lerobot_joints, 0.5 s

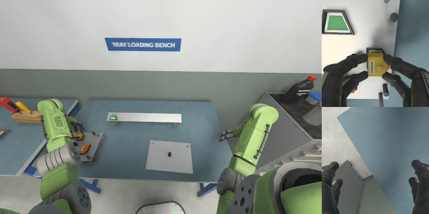R joints 42 -21 83 55 109 161 12, 376 -460 139, 0 0 -100, 57 82 0, 126, tips 18 -74 147, 18 74 147, -18 74 147, -18 -74 147. L joints 30 32 37 32 135 126 -83, 572 484 90, 0 0 -100, 99 -15 0, 26, tips 19 21 145, 18 -21 146, -18 -20 146, -18 20 146. Torso joints 751. Base. Camera 114 -9 750, 70 -8 -71, -12 -99 0
{"right_j1.pos": 41.9, "right_j2.pos": -20.7, "right_j3.pos": 82.9, "right_j4.pos": 55.1, "right_j5.pos": 108.9, "right_j6.pos": 160.7, "right_j7.pos": 11.9, "right_grip.pos": 100, "right_thumb_x.pos": 18.4, "right_thumb_y.pos": -73.9, "right_thumb_z.pos": 146.7, "right_index_x.pos": 18.4, "right_index_y.pos": 73.7, "right_index_z.pos": 146.7, "right_middle_x.pos": -18.4, "right_middle_y.pos": 73.7, "right_middle_z.pos": 146.7, "right_ring_x.pos": -18.4, "right_ring_y.pos": -73.7, "right_ring_z.pos": 146.7, "left_j1.pos": 30.3, "left_j2.pos": 32.2, "left_j3.pos": 36.9, "left_j4.pos": 32.3, "left_j5.pos": 135.4, "left_j6.pos": 126.0, "left_j7.pos": -83.4, "left_grip.pos": 21, "left_thumb_x.pos": 18.7, "left_thumb_y.pos": 21.4, "left_thumb_z.pos": 145.4, "left_index_x.pos": 18.4, "left_index_y.pos": -20.5, "left_index_z.pos": 145.6, "left_middle_x.pos": -18.4, "left_middle_y.pos": -20.5, "left_middle_z.pos": 145.6, "left_ring_x.pos": -18.4, "left_ring_y.pos": 20.2, "left_ring_z.pos": 145.5, "t1.pos": 750.8, "forward.pos": 0.0, "left.pos": 0.0, "turn_left.pos": 0.0}

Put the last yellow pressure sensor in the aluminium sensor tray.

{"right_j1.pos": 41.9, "right_j2.pos": -20.7, "right_j3.pos": 82.8, "right_j4.pos": 55.1, "right_j5.pos": 108.9, "right_j6.pos": 160.7, "right_j7.pos": 11.9, "right_grip.pos": 100, "right_thumb_x.pos": 18.4, "right_thumb_y.pos": -73.8, "right_thumb_z.pos": 146.7, "right_index_x.pos": 18.4, "right_index_y.pos": 73.6, "right_index_z.pos": 146.7, "right_middle_x.pos": -18.4, "right_middle_y.pos": 73.6, "right_middle_z.pos": 146.7, "right_ring_x.pos": -18.4, "right_ring_y.pos": -73.6, "right_ring_z.pos": 146.7, "left_j1.pos": 30.3, "left_j2.pos": 32.3, "left_j3.pos": 33.9, "left_j4.pos": 32.9, "left_j5.pos": 137.4, "left_j6.pos": 122.7, "left_j7.pos": -80.9, "left_grip.pos": 9, "left_thumb_x.pos": 18.1, "left_thumb_y.pos": 9.1, "left_thumb_z.pos": 140.7, "left_index_x.pos": 18.4, "left_index_y.pos": -2.6, "left_index_z.pos": 139.1, "left_middle_x.pos": -18.4, "left_middle_y.pos": -2.5, "left_middle_z.pos": 139.1, "left_ring_x.pos": -18.4, "left_ring_y.pos": 1.4, "left_ring_z.pos": 138.7, "t1.pos": 750.8, "forward.pos": 0.0, "left.pos": -0.1, "turn_left.pos": 0.0}
